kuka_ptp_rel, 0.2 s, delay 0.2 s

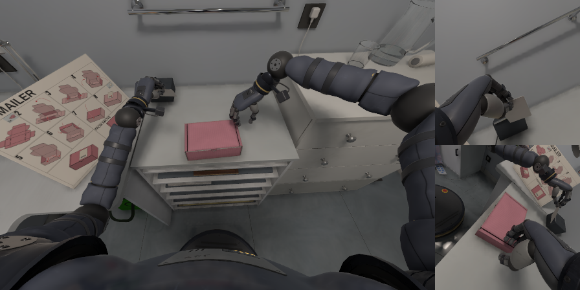R joints 89 29 -98 79 115 -64 -55, 555 -75 899, 1 -14 -99, -14 98 -14, 30, tips 15 25 124, 21 70 126, 4 70 126, -12 70 122, -28 72 109. L joints 18 25 -7 100 15 -27 23, 682 270 936, 75 -18 -64, -66 -9 -75, 0, tips 15 -42 123, 21 -53 125, 4 -54 125, -12 -54 121, -28 -51 109. Torso joints 654. Base. Camera 122 4 1354, 57 3 -82, 6 -100 0

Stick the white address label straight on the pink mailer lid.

R: PTP_REL {A1 0.03, A2 -0.02, A3 -0.02, A4 0.06, A5 -0.03, A6 0.02, A7 0.09}
R: GRIP(29.5)
L: PTP_REL {A1 -2.47, A2 -4.30, A3 -0.41, A4 6.28, A5 -4.57, A6 -5.37, A7 0.65}
